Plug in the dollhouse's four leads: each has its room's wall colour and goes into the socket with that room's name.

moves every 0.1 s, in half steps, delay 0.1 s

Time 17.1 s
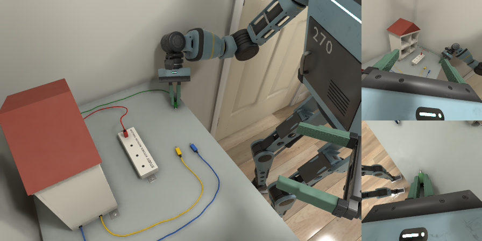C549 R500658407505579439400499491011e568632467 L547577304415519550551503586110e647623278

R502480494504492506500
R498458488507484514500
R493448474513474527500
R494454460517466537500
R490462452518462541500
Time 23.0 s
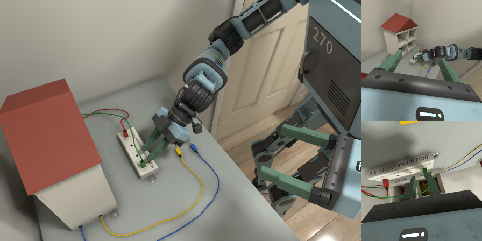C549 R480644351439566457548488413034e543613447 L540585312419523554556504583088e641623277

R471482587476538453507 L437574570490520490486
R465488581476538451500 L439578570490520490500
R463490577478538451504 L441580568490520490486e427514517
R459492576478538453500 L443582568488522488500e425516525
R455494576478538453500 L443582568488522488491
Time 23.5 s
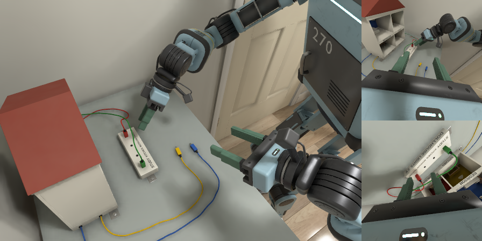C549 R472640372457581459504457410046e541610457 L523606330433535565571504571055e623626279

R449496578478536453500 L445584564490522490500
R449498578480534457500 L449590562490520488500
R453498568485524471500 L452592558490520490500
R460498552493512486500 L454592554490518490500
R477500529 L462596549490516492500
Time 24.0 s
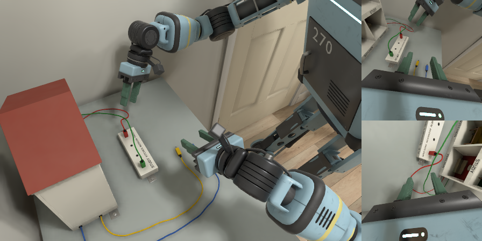C549 R459639392475585454463447423046e537605459 L509630347451548573584502555046e605628289

R492498510 L468596541492514494500
L479584527496508496500e478510539
L487562516e493512530
L496536508
hold
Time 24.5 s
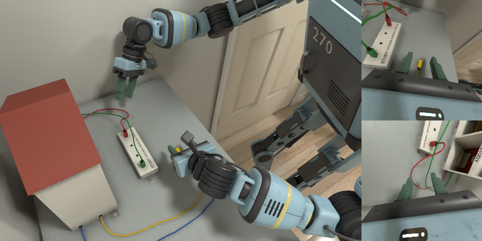C549 R457639394475585454462447424046e537604459 L503651355460553575588500548046e600630297

hold
hold
L500512500500506500482
L500524502500512500500
L500528502500512500500
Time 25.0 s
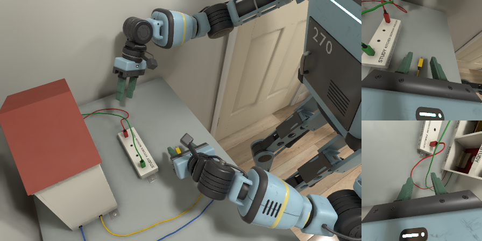C549 R458639394475585454462448424046e537604459 L503653355462553576589500545039e599630298

L500526500
L500522500500502500500
L500518502
hold
L500506500
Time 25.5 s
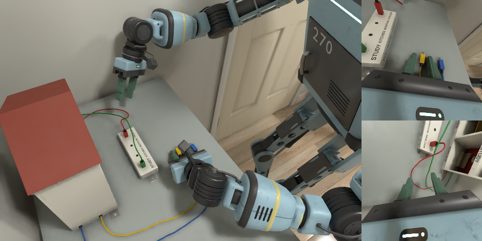C549 R458639394475585454462448424046e537604459 L503658355465552578591500541028e598630299

hold
hold
L500506500498500498472
hold
hold
hold
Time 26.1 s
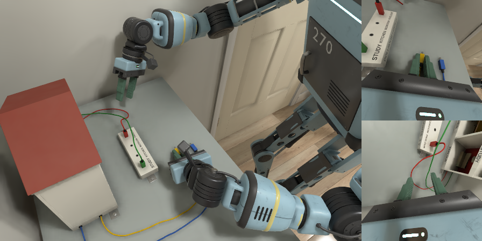C549 R458639394475585454462448424046e537604459 L502658355465553577591500541011e598630299

L502502502498502500500
L502488500492506502500
L502468498482514505500
L496458496468524511500
L494462496457532516500
L492468498451536518500
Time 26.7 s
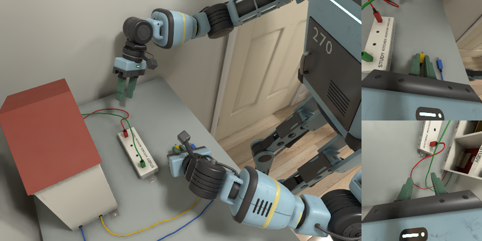C549 R458639394475585454462447424046e537604459 L502652355471564571595512528011e590624294

L488472498449536518500
L482474497449536518500
L480476497451536518500
L476480497451536518500e443456518
L470484497449536518500e445458524
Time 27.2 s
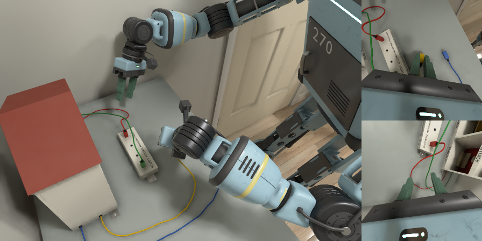C549 R457639394475585454462448424046e537604459 L498645354478587544594531485011e575612295

L466486497449536518500e447456526
L464490495449536518500
R500498500 L462494492451536518500
L460498492451536518500
L458502490451536518500
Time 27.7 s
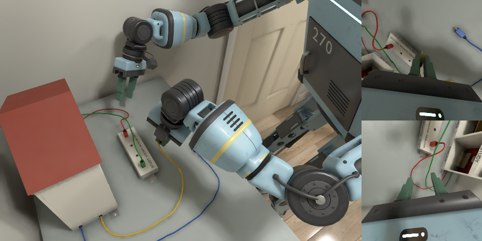C549 R458639394475585454462448424046e537604459 L489642352472596509576528441011e563600302

L456504490451536518500
L457508486451536518500
L455510484455534516500
L457514484465526513500
L463516484480516509500
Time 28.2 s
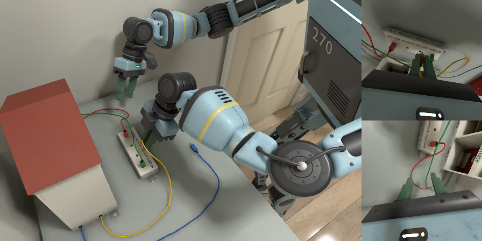C549 R458639394475585454462448424046e537604459 L477644349456588480549505413011e557594309

L478512491492506504500
L492502496
L500498500500500500500
hold
hold
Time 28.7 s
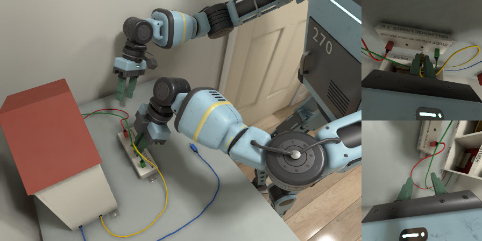C549 R458639394475585454462448424046e537604459 L473645347453585476545500411011e556594310

hold
L500502500
L502506504
L502512508
L502512506
L502510502
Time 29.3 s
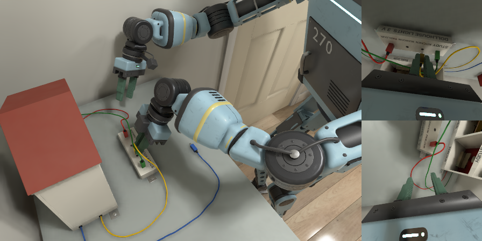C549 R458639394475585454462448424046e537604459 L473647348453585476545500411011e556594311

L502512500e500496500
L500514500e498492500
L498514500
L500520500500500500500
L502524498
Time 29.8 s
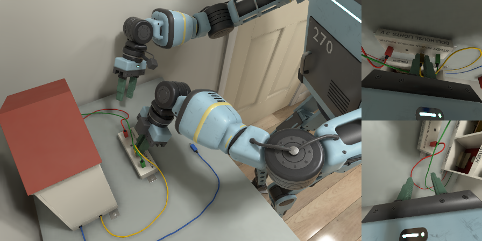C549 R458639394475585454462447424046e537604459 L473650348452584476545500411011e556594311

L502528500
L502528500
hold
L502520500
hold
L502518500
L502508498
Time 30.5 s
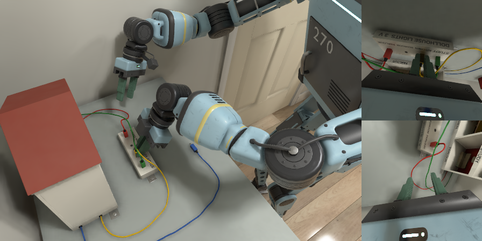C549 R458639394475585454462447424046e537604459 L473651348451584475545500411011e556594311

L500500498
L500498498
hold
hold
hold
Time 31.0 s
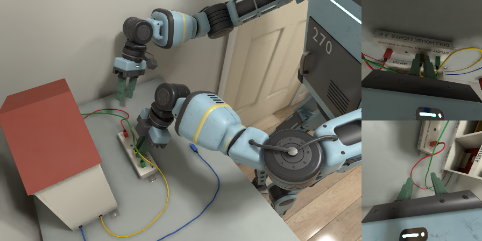C549 R458639395475585454462447424046e537604459 L473651348453585477545500411011e556594311

L502500500500500500510
L502500500500500500509
L502502500
hold
hold
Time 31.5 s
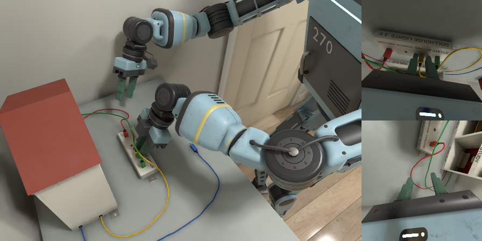C549 R458639394475585454462447424046e537604459 L473651348453585477545500411020e557594311

hold
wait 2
L516490507504496498500
L535478513512490496505
L545476516526480491500
L549482516541468486509
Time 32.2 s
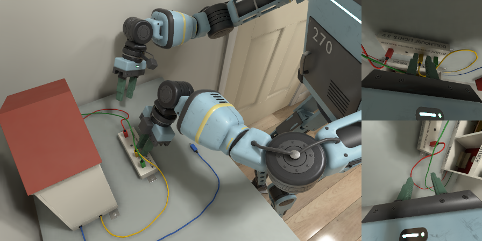C549 R458639394475585454462447424046e537604459 L478648350455587480549505413025e558594307

L549488516549462482500
L547490514553462482504
L545492514553462482500
L545494514551460482504
L543494514551460482500e543544472
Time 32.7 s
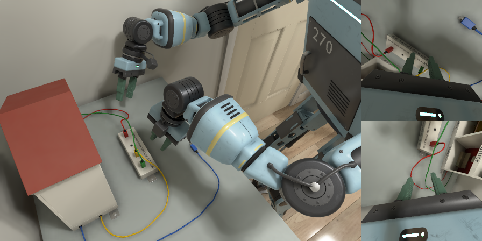C549 R458639394475585454462447424046e537604459 L491645354471595510577529444038e565601298

L542496512553462482505
L542498512553462484500
L540498512551462484503
L540500512551462482500
L540500512553462482500
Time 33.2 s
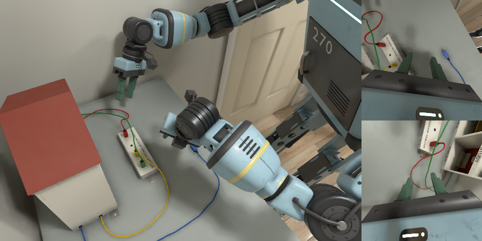C549 R458639394475585454462447424046e537604459 L502644357475586545594532491046e580614291

L540504510553460482500
L538508510553460484500
L536516509551462484500
L532524509547466484500
L522532511537474487500
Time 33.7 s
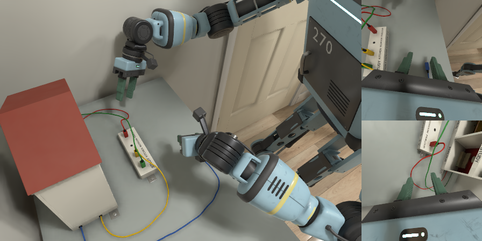C549 R458639394475585454462447424046e537604459 L512646360465562570592510537046e601626288

L512538510522484493500
L504526506510492498500
L500510502
hold
hold
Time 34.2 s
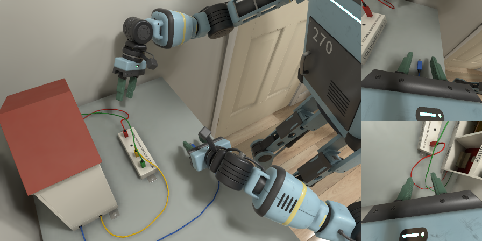C549 R458639394475585454462448424046e537604459 L514652361460553575588500547046e607630291

L502508496500492500484
L504516492500484500482
L504524492500484500500
L500526494500488500500
L500522498
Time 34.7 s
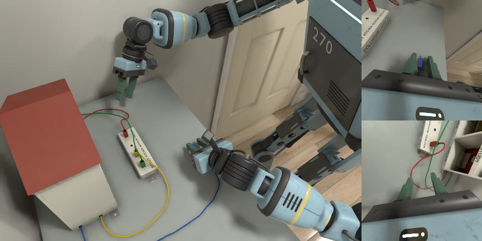C549 R458639394475585454462448424046e537604459 L515656360453553571583500555028e612632292

L500516500e508506510
L500508500
hold
hold
hold
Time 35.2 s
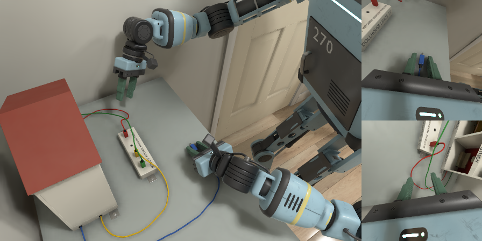C549 R458639394475585454462448424046e537604459 L515658360452552570582500557028e613632293

L500506500498500498472
hold
hold
L504506502500500498500
L502502502
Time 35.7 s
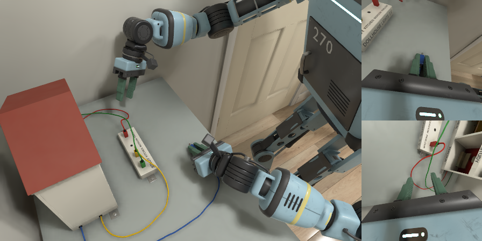C549 R458639394475585454462448424046e537604459 L514658360451553570582500557011e613632293

L502484502492506500500
L498464502482514503500
L488454502470524509500
L482458503460534510500
L474464505453538512500
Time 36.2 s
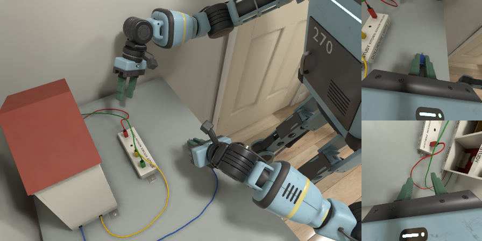C549 R458639394475585454462448424046e537604459 L512650360459564565590515541011e602627290

L468470505453538512500
L466478505453536512500
L464482503451536514500
L462486500451538514500
L458488500451538512500
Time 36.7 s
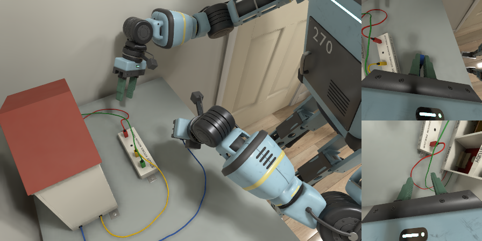C549 R458639394475585454462448424046e537604459 L503644361470585543594535497011e580614292

L456492500453536512500
L456494500453536512500
L456496498451536514500
L454496498451538514500
L452498498453538512500
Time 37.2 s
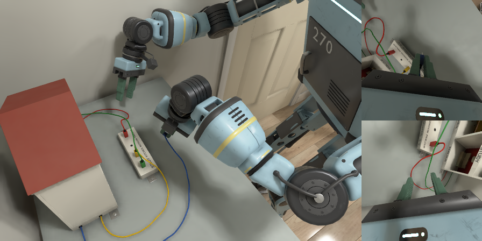C549 R458639394475585454462448424046e537604459 L491642361469594513580533450011e563601302

L450498496453536512500
L448502496453536514500
L446504494453538514500e474474547
L444508492453536514500
L444510490457532512500
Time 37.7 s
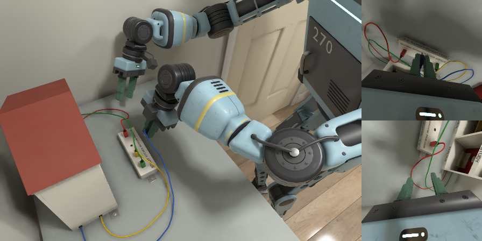C549 R458639394475585454462448424046e537604459 L477643359458590485554511417011e555592314

L446514488472524509500
L455516486484514505500
L474512491
L492504498
hold
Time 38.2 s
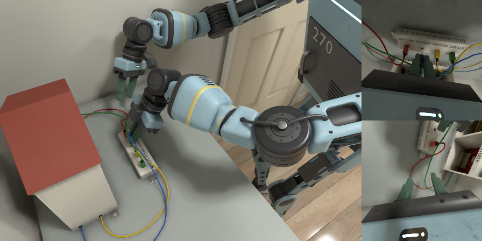C549 R458639394475585454462448424046e537604459 L467646357452585477544500410011e553590321

hold
L502508502
L504512502
L502514502
L500512500
L500512500
